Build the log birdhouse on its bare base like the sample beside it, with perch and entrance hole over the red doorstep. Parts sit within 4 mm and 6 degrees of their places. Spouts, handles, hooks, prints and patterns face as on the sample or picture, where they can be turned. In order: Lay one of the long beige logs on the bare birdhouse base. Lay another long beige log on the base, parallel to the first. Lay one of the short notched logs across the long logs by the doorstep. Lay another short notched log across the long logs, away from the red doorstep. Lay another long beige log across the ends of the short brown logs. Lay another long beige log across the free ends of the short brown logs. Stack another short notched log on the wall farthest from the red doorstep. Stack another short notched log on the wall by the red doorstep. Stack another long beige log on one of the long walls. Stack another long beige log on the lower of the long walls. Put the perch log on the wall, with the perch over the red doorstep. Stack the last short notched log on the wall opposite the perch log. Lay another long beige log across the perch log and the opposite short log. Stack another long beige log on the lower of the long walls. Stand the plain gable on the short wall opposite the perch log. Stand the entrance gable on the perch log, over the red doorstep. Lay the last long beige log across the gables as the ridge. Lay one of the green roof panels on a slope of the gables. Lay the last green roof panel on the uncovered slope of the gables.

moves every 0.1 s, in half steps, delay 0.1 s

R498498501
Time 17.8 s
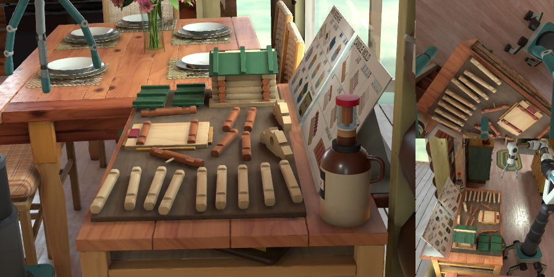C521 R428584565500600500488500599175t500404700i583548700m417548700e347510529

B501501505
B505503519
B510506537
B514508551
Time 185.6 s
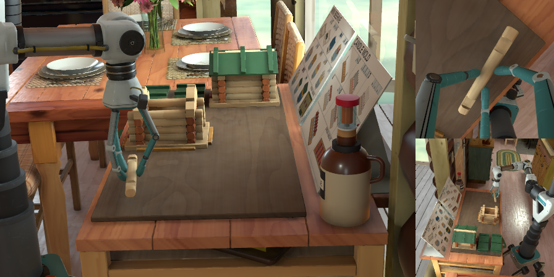C521 R459639585500600500401500487031t500484701i521513700m479513700e380561544

R513382574500450500500e566504501
R515388589500450500500e588504506
R518398603499450502500e611508508
R519418613499450502500
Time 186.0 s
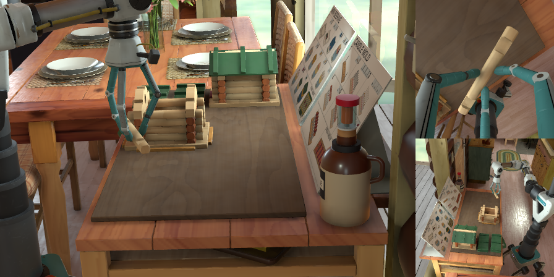C521 R462620597501600500408501460031t500484701i521513700m479513700e394561544

R522442620500450500500
R521466621500450500500
R520482623502448501500
R520492623502448501500
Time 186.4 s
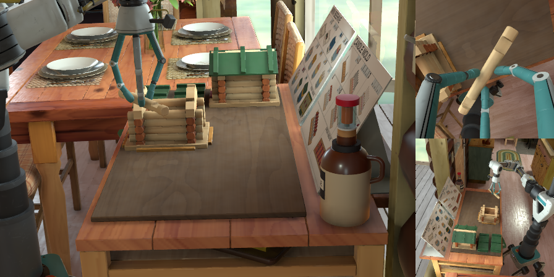C521 R465611616500600500424500436031t500484701i521513700m479513700e416562550

R520496623500448500500
R518496622500450500500
R518498622500450500500
R520498616503450499500
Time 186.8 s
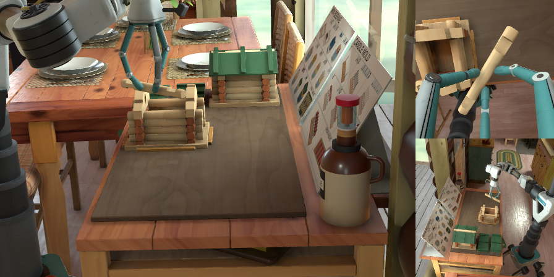C521 R469610636500600500446500416031t500484701i521513700m479513700e438564561

R518498608503450499500
R513500593503450499500
R511504577501450498500
R508510559501452498500
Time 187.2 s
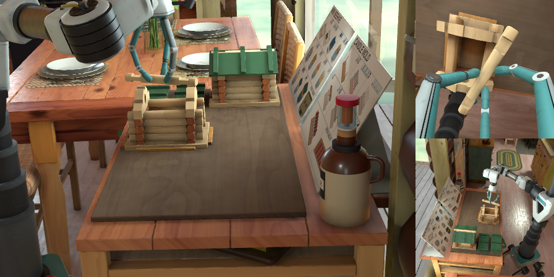C521 R473611654500600500472500404031t500484701i521513700m479513700e453565573

R505512541501458498500
R501512524500468500500
hold
hold
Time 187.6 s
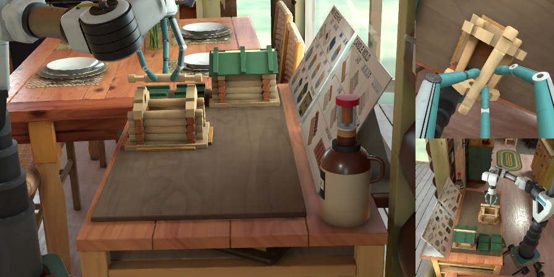C521 R474613660500600500495500400031t500484701i521513700m479513700e456567578

hold
hold
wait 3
R494498501
hold
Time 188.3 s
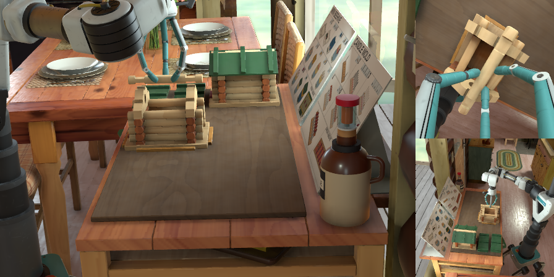C521 R474613660500600500496500400031t500484701i521513700m479513700e456567578

hold
R497496501
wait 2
R496506502
R496514502498502499500
